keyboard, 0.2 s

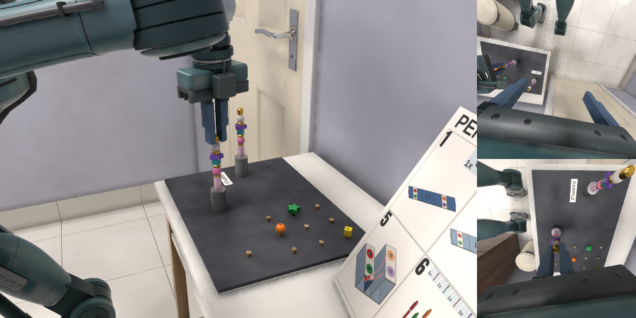R -46 286 699, 0 100 -1, 82 1 57, 12. L -169 80 894, 0 100 0, -32 0 95, 110. Base. Camera 1210, -1 43 90, 100 3 0

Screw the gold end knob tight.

R> s1 e24 x3
